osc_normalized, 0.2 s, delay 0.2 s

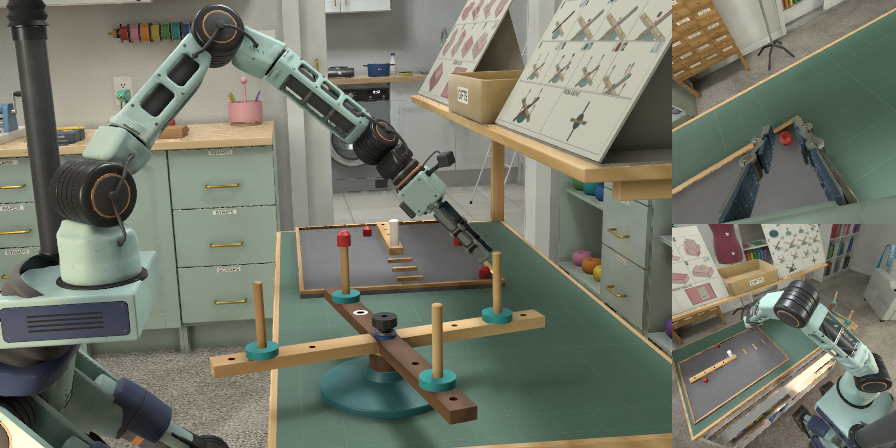R 706 107 811, 66 -22 -72, -32 -95 0, 32. Base. Camera 336 -1324 1204, 7 97 -22, 100 -8 -4

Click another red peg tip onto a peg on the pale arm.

[0.004, 0.001, -0.006, 0.000, 0.000, 0.000, 0.54, 0.000, 0.000, 0.000]
